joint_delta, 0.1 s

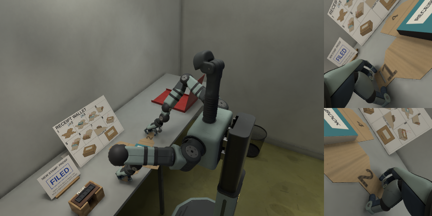R joints 111 30 38 112 28 32 -30, 508 -153 -2, 2 -1 -100, 99 17 2, 28, tips 13 12 91, 13 68 92, 5 38 53, -8 35 47. L joints 117 43 29 127 39 43 -11, 438 254 -1, 0 1 -100, -98 -18 0, 28, tips 13 -12 91, 13 -67 92, 5 -37 54, -9 -36 48. Torso joints 694. Base. Camera -199 867 1061, 43 -71 -56, -87 -50 -3

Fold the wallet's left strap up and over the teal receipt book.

R510521506521513505498485t501512498i502486496m500500500r500501500 L512495504510512495509485t501488497i502513496m500500500r500500500 B500500500
